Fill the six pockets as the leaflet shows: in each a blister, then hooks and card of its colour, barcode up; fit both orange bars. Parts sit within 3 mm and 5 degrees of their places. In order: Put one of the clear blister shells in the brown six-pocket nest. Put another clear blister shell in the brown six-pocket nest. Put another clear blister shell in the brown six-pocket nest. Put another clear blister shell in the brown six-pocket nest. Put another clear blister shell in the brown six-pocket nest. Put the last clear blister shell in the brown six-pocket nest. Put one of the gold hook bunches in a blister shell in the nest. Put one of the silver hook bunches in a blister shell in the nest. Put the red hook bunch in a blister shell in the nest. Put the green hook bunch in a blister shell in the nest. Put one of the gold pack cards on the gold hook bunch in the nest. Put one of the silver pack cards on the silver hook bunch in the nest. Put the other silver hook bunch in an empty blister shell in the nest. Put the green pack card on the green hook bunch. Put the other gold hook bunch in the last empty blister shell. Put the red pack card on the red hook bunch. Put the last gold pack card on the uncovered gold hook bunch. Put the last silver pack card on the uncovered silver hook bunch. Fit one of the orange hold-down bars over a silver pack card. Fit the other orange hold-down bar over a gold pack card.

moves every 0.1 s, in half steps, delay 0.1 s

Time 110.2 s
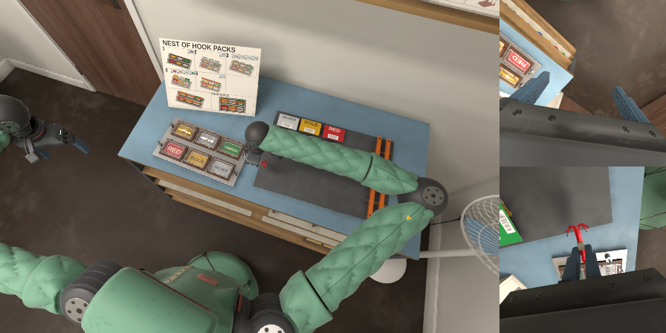C568 R507726349501600500469500405010e620660294 L357679334500600500401500483110e266680268

R392496526e411492590
R392498526500502500500e407490586
R396498526500504500500e405492577
R394498525e405498573
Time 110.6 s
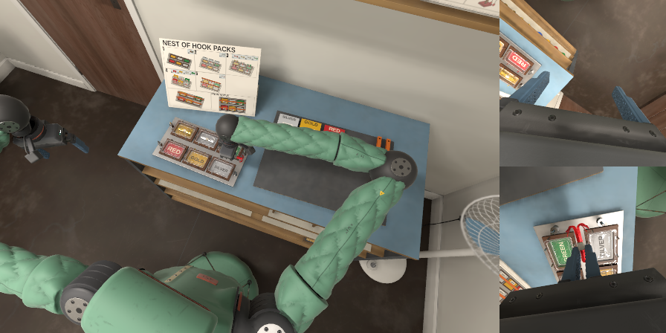C568 R483726354501600500467500406010e601657312 L357678334500600500401500483110e266680268

R392496526501502502500e400498569
R394498525501502502500e399498562
R392498526503504501500
R392496526
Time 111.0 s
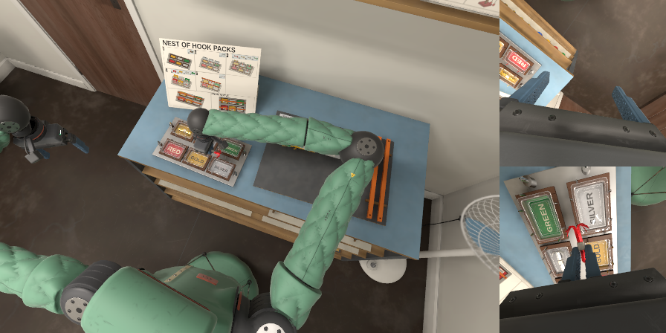C568 R460726360501600500465500406010e580655325 L357679334500600500401500483110e267680268

R392498526501502502500e391508551
R394500525501502502500e390508544
R395504524501504502500e390510540
R400514524
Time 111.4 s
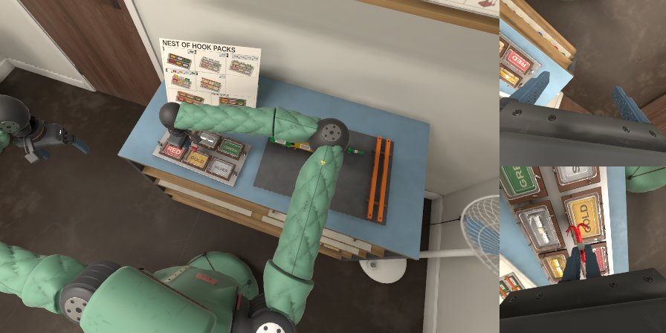C568 R437726366501600500463500407010e558655335 L357679334500600500401500483110e267680268

R412522522
R444528513
R474524506
R494514501
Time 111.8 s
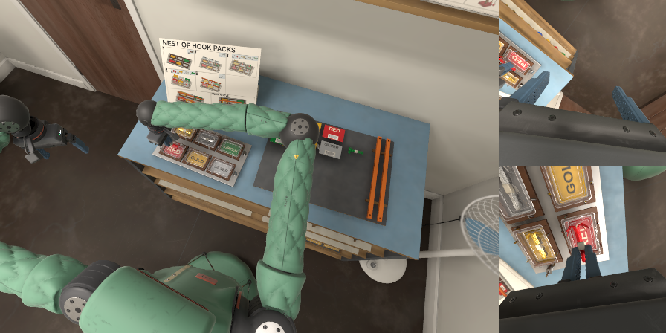C568 R418731370500600500462500408010e540659341 L357679334500600500401500483110e267680268

hold
hold
hold
hold
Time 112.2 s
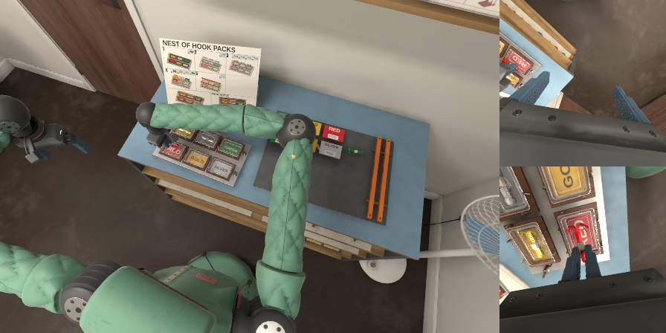C568 R417733371500600500462500408010e539660341 L357678334500600500401500483110e267680268

hold
R504496498
R505496497
hold
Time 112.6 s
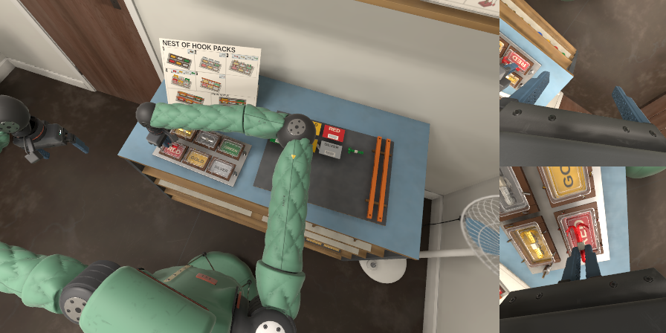C568 R417733371500600500462500408010e539660341 L357679334500600500401500483110e267679268

hold
hold
R501508497e488508504
R501520497e487512505
R501530497
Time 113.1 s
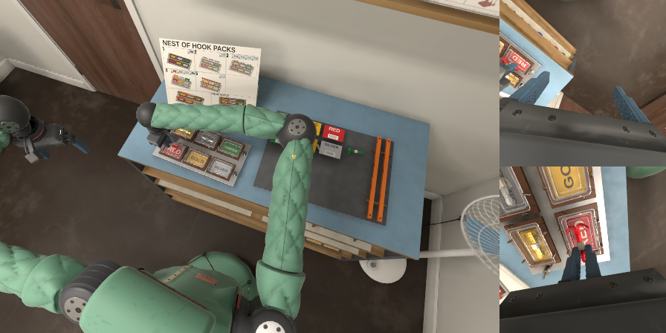C568 R417734370500600500462500408010e539660341 L357679334500600500401500483110e267680268

R501534497
R501530497
R501522497
R501514497
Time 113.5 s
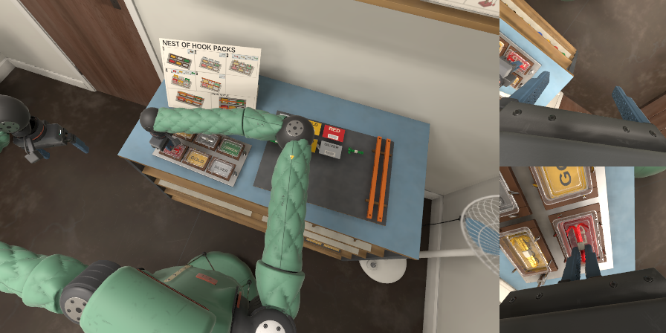C568 R417741370500600500462500408010e539664342 L357679334500600500401500483110e267680268

R501508497499500498506
hold
R502498499
hold
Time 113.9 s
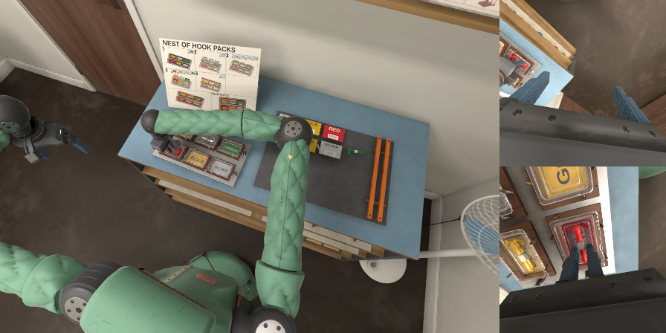C568 R417744370501600500462500408016e538665343 L357679334500600500401500483110e267680268

hold
hold
R501482497
R503464496
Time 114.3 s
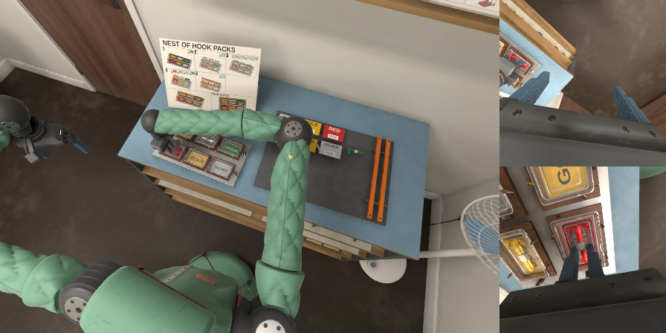C568 R417743370501600500462500408016e538665342 L357679334500600500401500483110e267680268

R519438497503504501500e512470492
R538422496503508501500e527460486
R570428496500520500500e554462479
R595450497498534501508
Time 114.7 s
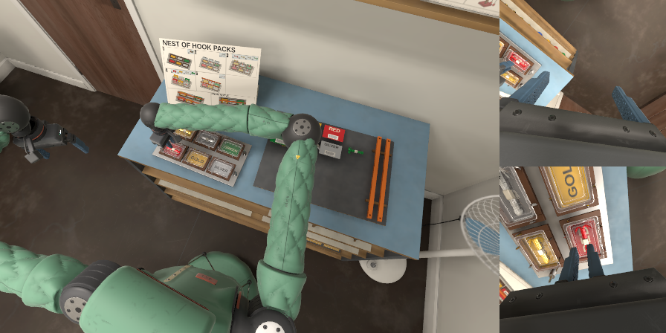C568 R425729370501600501455501411016e546656339 L357678334500600500401500483110e267680268

R610472496498544501500
R615486497500548500500e588488466
R613496497500548500500e585490464
R614496496500550500500e587496460
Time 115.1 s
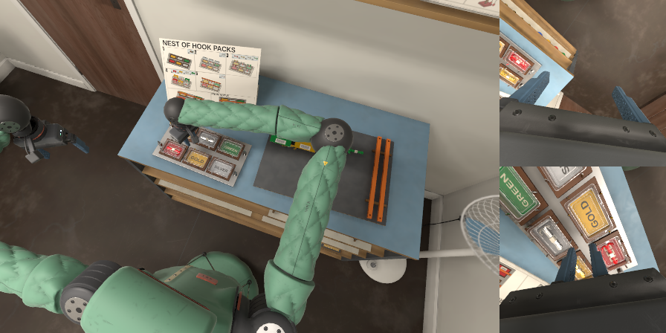C568 R446726370500600500431500428024e562653333 L357678334500600500401500483110e267680268

R614498494499548498500e584500457
R614496496499548498500e582500454
R614498496500548500500e580500450
R614496496500548500500
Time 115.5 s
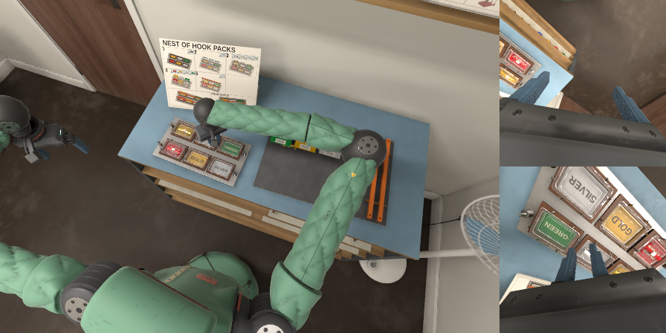C568 R473726370500600500408500461024e588651320 L357678334500600500401500483110e267680268

R614498494500548500500
R612498495499548498500e571508446
R614496496499548498500e567502441
R613496497500548500500e564504441
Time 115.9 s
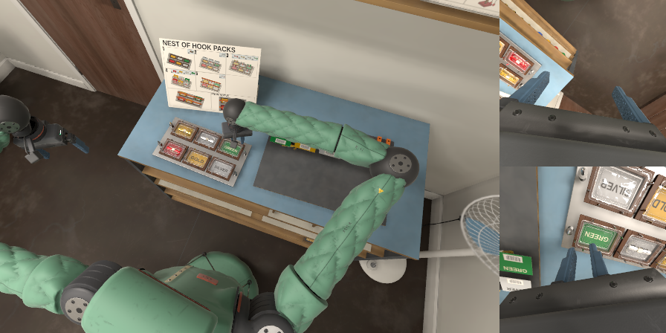C568 R494726369500600500400500492024e601652310 L357678334500600500401500483110e266680268

R614498496500548500500e564506436
R616498495500548500500
R616498495499548498500
R612498495499548498500e549512442
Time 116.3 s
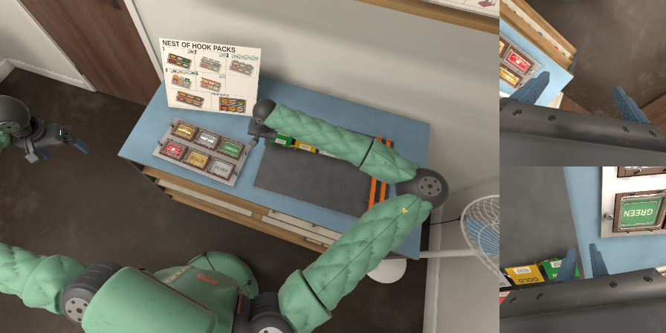C568 R519726369500600500404500528024e616652294 L357678334500600500401500483110e266680268

R614498496500548500500e547510438
R614496496502548499500e546514436
R616496495502548499500e541516439
R616498495500548500500e535516444
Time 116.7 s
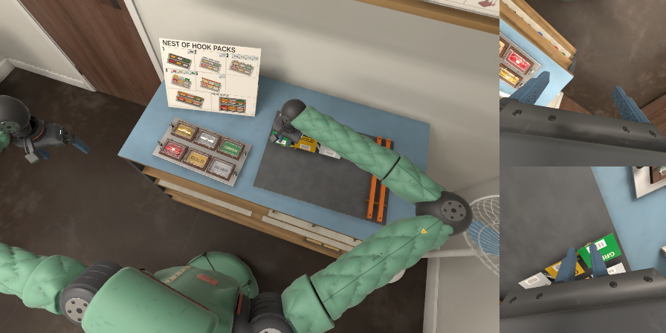C568 R546726369500600500422500563024e630656276 L357679334500600500401500483110e266680268

R614498496500548500500e533518445
R614498494499548498500e528518450
R616496495499550498500e527518451
R614498496500548500500e523514452
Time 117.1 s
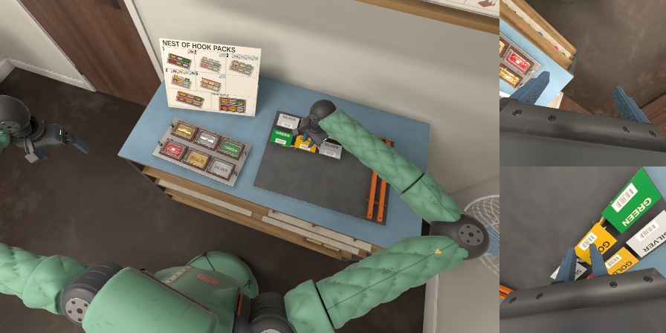C568 R567726369500600499446501584024e636658266 L357679334500600500401500483110e266680268

R613500497502548499500
R614498496501548497500
R614496496499548498500
R614498494500548500500e511510470
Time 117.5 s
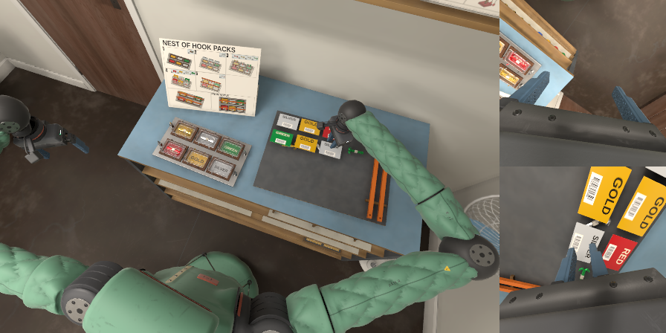C568 R592726368500600499479501598024e642662254 L357678334500600500401500483110e266680268

R614502496502548499500
R612508495502546499500
R601522496500536500500
R589532498499526498500e504512494
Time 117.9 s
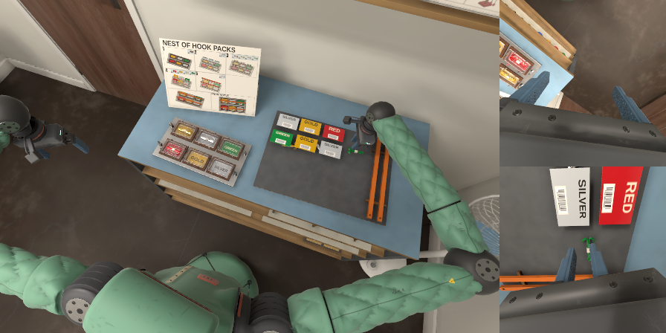C568 R616728368500600499514501599024e645666246 L357678334500600500401500483110e266680268

R559534497499514498500
R528530497
R508516498
R499504498502500499500
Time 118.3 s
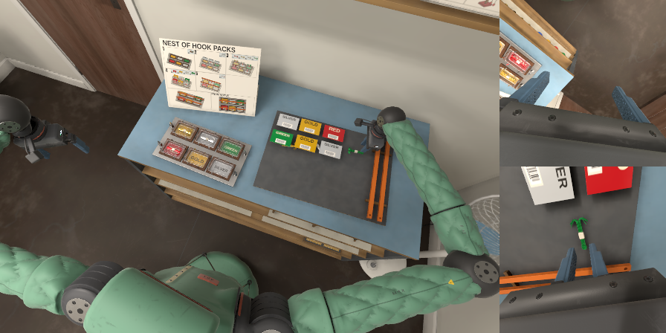C568 R627735368500600499522501597024e646668244 L357678334500600500401500483110e266680268

hold
hold
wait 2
R497496499
hold
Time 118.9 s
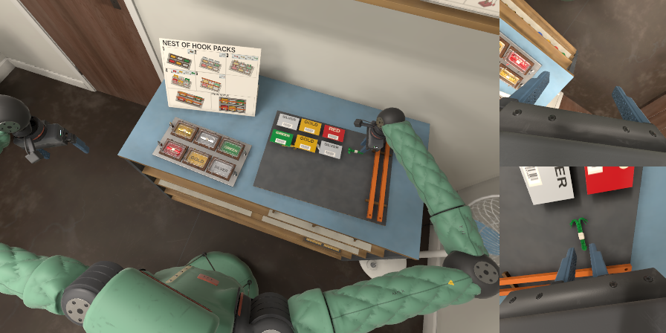C568 R627735368500600499523501597024e646669243 L357678334500600500401500483110e266680268

R497496499
hold
hold
hold
R501510497
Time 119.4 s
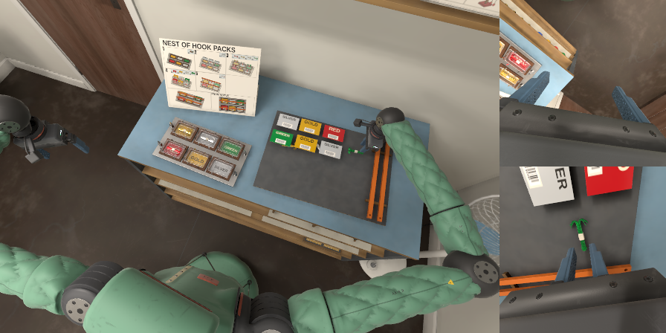C568 R626735368500600499523501597024e646669244 L357678334500600500401500483110e266680268

R501522497
R501530497
R501532497
R501530497
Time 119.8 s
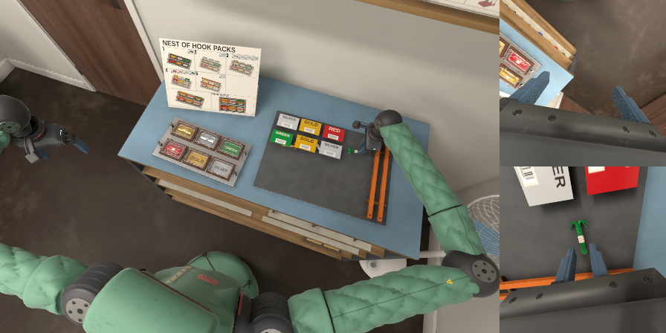C568 R626739368500600499523501597024e646670244 L357678334500600500401500483110e266680268

R499524498
R499514498
R499508498
Re496494511
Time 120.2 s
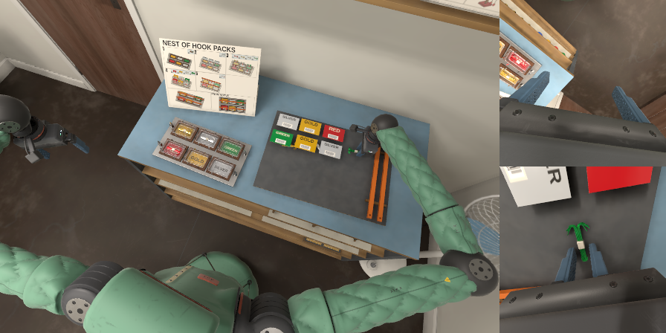C568 R626745368500600499523501597024e646672244 L357678334500600500401500483110e266680268

hold
hold
R499498498502500499485
hold
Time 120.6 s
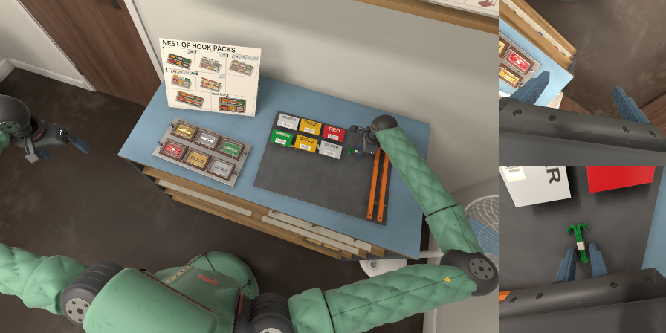C568 R626746368500600500522500597024e646671244 L357678334500600500401500483110e266680268

hold
hold
hold
R499496498500500500497
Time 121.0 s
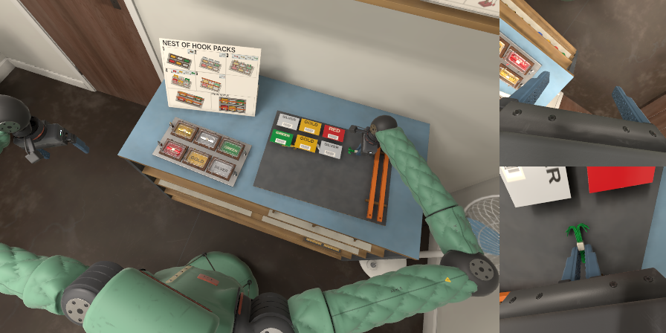C568 R626746368500600500522500597010e646671244 L357678334500600500401500483110e266680268

R499496498500500500507
hold
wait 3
R501482497
R499464498
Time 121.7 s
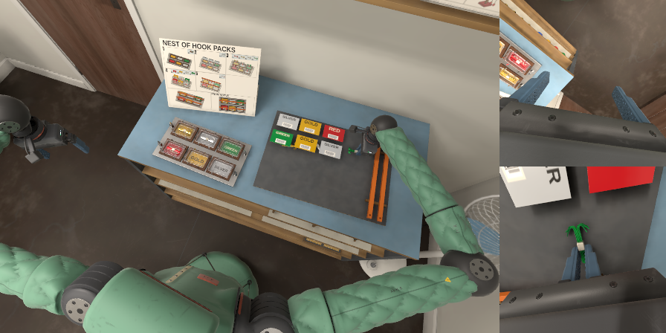C568 R626745368500600500522500597010e646671244 L357678334500600500401500483110e266680268

R488438499
R472422498500494500500
R446424500500476500500e491472518
R425440502498458501500e489472526
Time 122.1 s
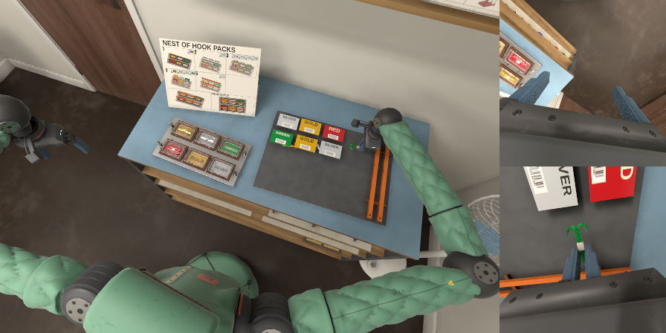C568 R623733368500600500519499598010e646669243 L357678334500600500401500483110e266680268

R411462502498448501500e488478533
R407480502500442500500e488488538
R405490503500442500500e487490540
R404496501501442502500e484488544
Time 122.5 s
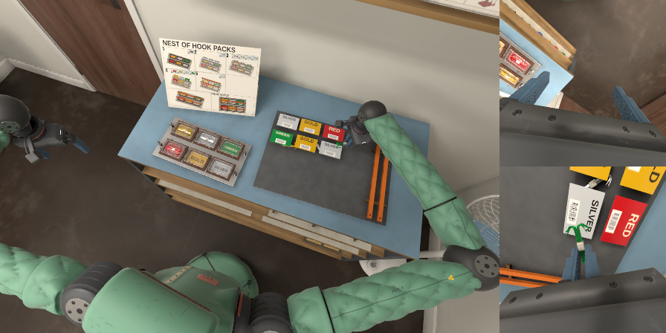C568 R601726369501600500474500597010e644664250 L357678334500600500401500483110e266680268

R405498503499442503500e482484545
R404496501498442501500
R404496501500442500500
R404498501501440502500
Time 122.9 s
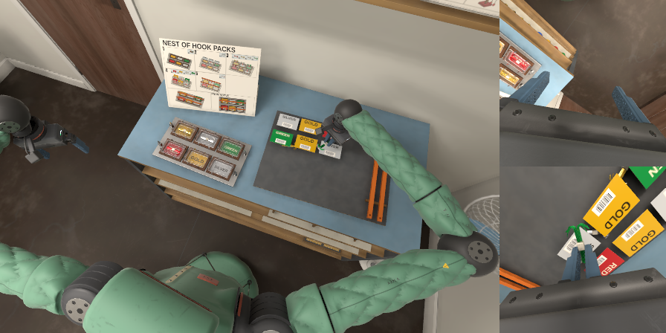C568 R580726369501600500436500577010e640661258 L357678334500600500401500483110e266680268

R404498501501442502500e474486556
R407498502500442500500
R405496503500442500500
R407498502498442501500
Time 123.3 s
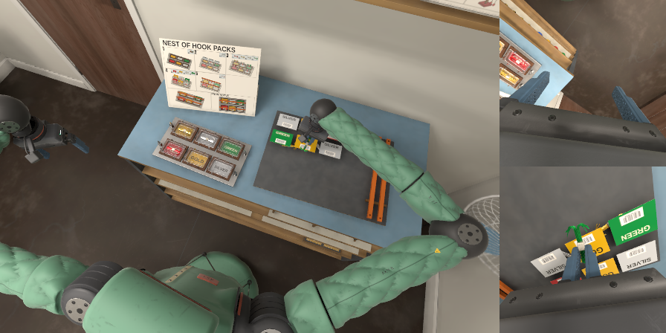C568 R562726370501600500412501547010e636659266 L357678334500600500401500483110e266680268

R404498501499442503500e465488563
R404498501501442502500
R406496501500442500500
R404498501500440500500
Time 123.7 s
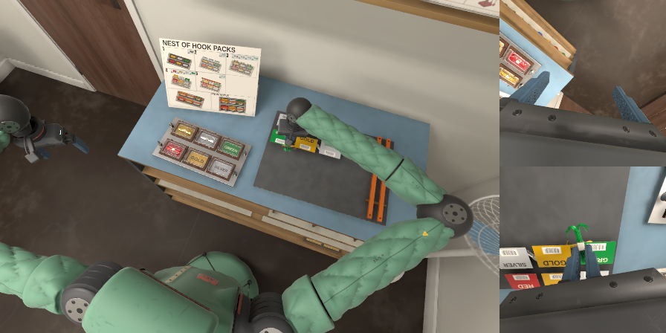C568 R539726371501600499400501499010e627656282 L357678334500600500401500483110e266680268

R407498502501442502500e453494566
R404500501501442502500e448494569
R405496503500442500500e449494567
R407496502500442500500e445502568
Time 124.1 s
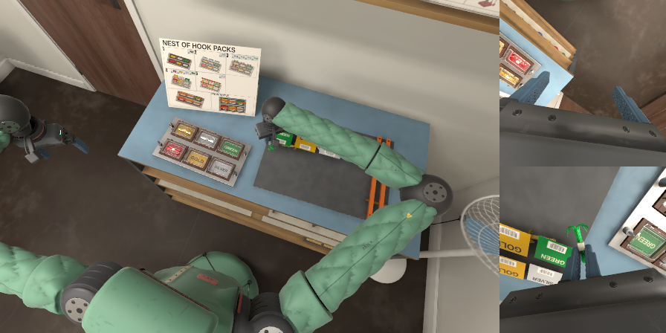C568 R521726371500600500407500462010e620655291 L357679334500600500401500483110e266680268

R407498502500442500500e442502567
R406500501501442502500e438506567
R406502501501442502500e435510567
R407506502500442500500e434510565
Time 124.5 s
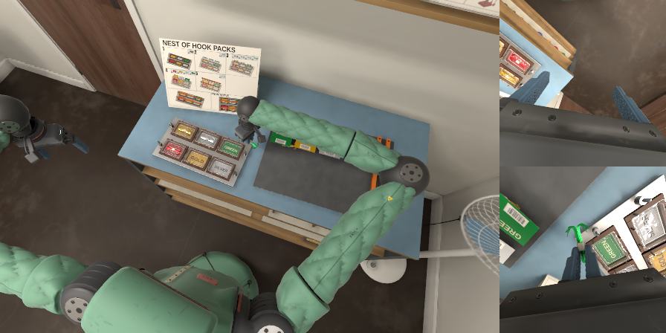C568 R498726372501600500436500423010e605655307 L357679334500600500401500483110e266680268

R409514501500450500500e432514564
R418524501501462502500e435518558
R445530501501478502500
R475524499
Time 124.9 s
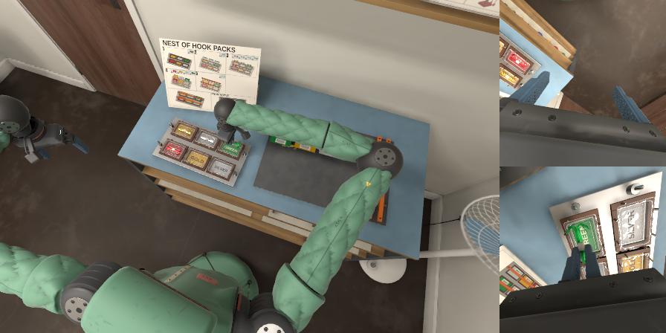C568 R481731373501600500461500408010e593657318 L357679334500600500401500483110e267680268

R494514496
R500504496500500500500
hold
hold
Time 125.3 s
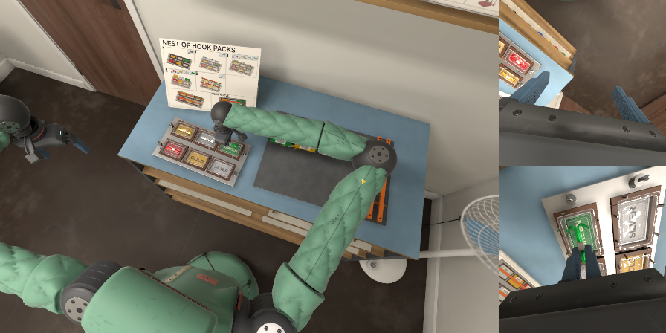C568 R480734372501600500461500408010e593658319 L357678334500600500401500483110e267680268

hold
hold
R504496498
R505496497
hold
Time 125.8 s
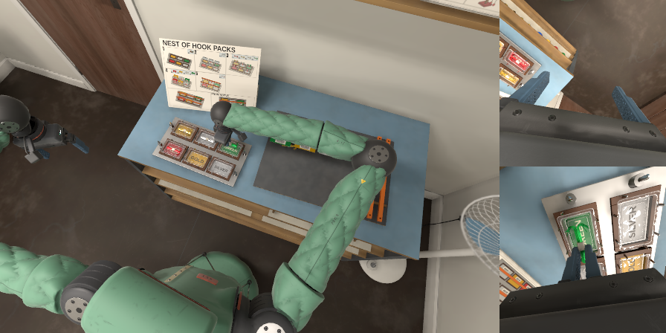C568 R480733372501600500461500408010e593658318 L357679334500600500401500483110e267680268

hold
R501498497
hold
R501502497
R501512497
R501524497
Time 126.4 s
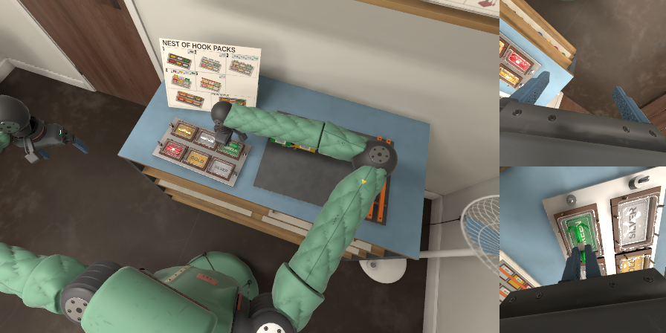C568 R480734372501600500461500408010e593658318 L357679334500600500401500483110e267680268

R501532497501498502500
R502532499
R502528499e494518510
R499520498e491510509
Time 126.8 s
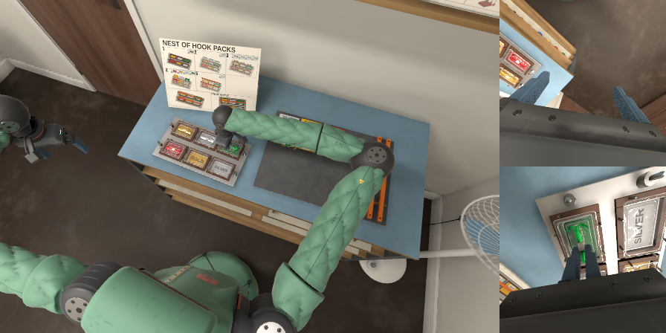C568 R481740372500600500462500408010e593662319 L357679334500600500401500483110e267680268

R499512498
R501506497500500500510
R504498498500500500506
R504498498
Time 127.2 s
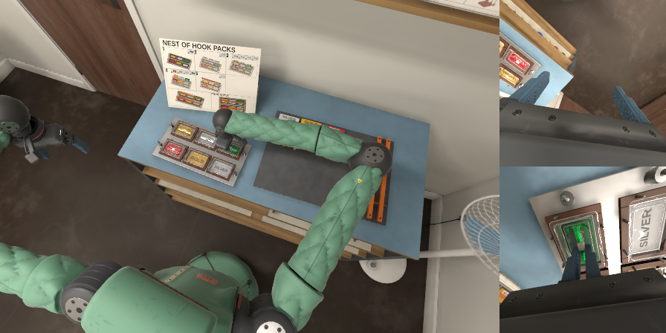C568 R480744372500600500462500408020e593663320 L357678334500600500401500483110e267680268

hold
hold
hold
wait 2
R501482497
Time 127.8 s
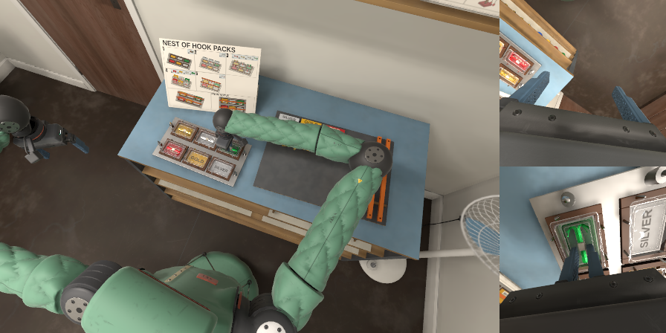C568 R480744372500600500462500408016e593663320 L357679334500600500401500483110e267680268

R504464498
R517438498
R536420500e521468476
R567428500e541476461
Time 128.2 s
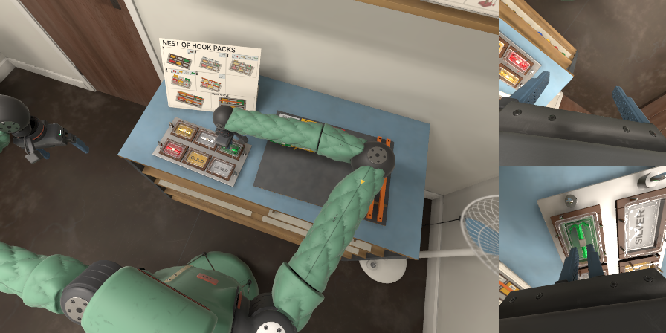C568 R483735372500600500462500407016e596658316 L357679334500600500401500483110e267680268

R595450501500498500540e559488448
R611474502500496500540e566508444
R614486503500496500540e561512444
R612496504500498500540e560514442
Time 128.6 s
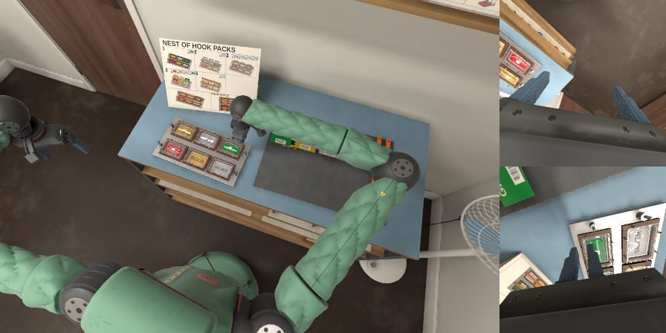C568 R503726373500600500464500407035e610657303 L357678334500600500401500483110e266680268

R611496502500498500531e553518446
R613498501500496500500e552520444
R615498502e548520444
R613498501502498499500e541518448
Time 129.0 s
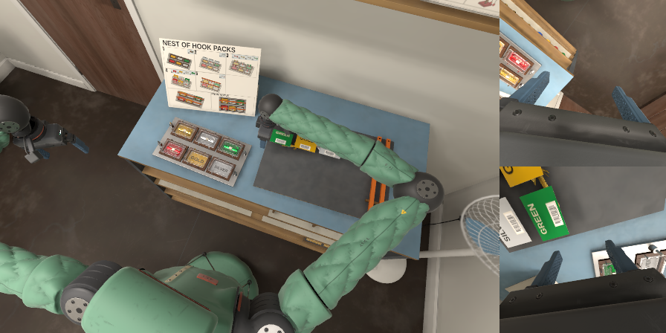C568 R527726375499600500466500406077e623661289 L357678334500600500401500483110e266680268

R614498503501496497500e540516446
R611502502e535520451
R611510502500498500500e534524451
R604522501500498500500e528524459
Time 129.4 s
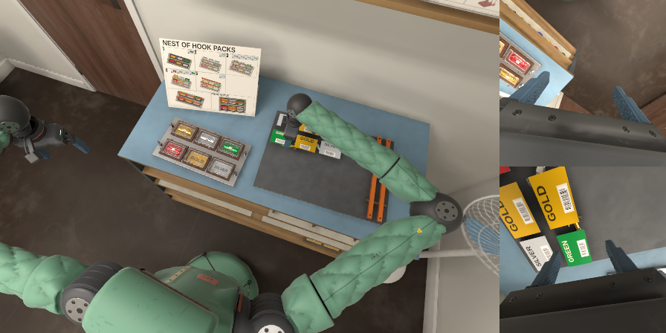C568 R548726376500600500468500405077e630663279 L357678334500600500401500483110e266680268

R590532501e522526469
R559536501e512524485
R527530500e504516498
R508516498
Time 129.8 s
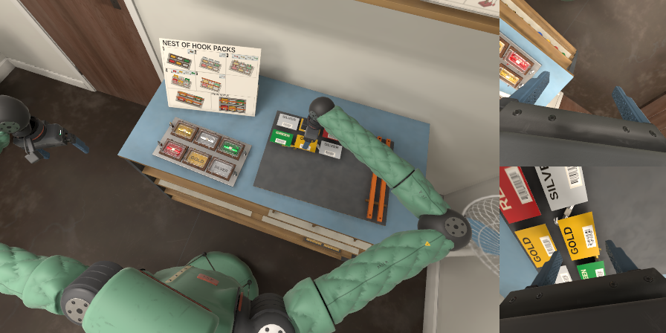C568 R567734377500600500469500405077e636669271 L357678334500600500401500483110e266680267

hold
R501498497500498500500
hold
hold
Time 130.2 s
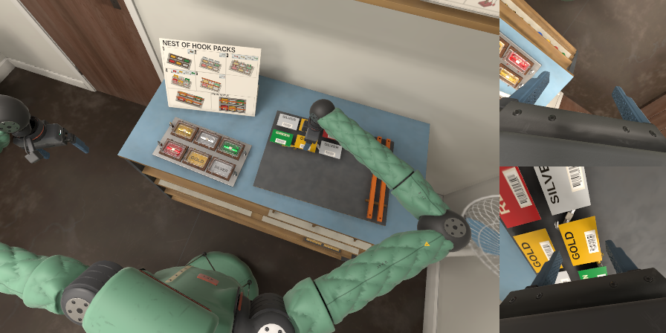C568 R567735377500600500469500405077e636669271 L357678334500600500401500483110e266680268

hold
hold
R499498498
hold
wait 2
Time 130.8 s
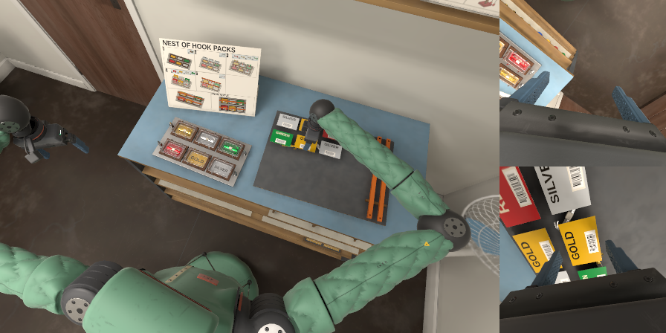C568 R567735377500600500470500405077e636669271 L357678334500600500401500483110e266680268

R502506499
R502514499
R502520499
R501520497
R501520497
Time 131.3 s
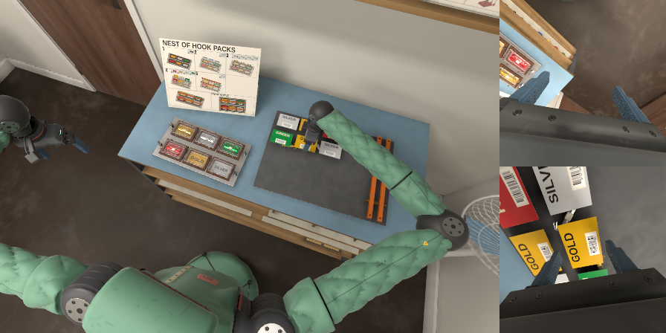C568 R567738377500600500470500405077e636670271 L357678334500600500401500483110e266680268

R502516499
R502510499
R501504497
R501500497
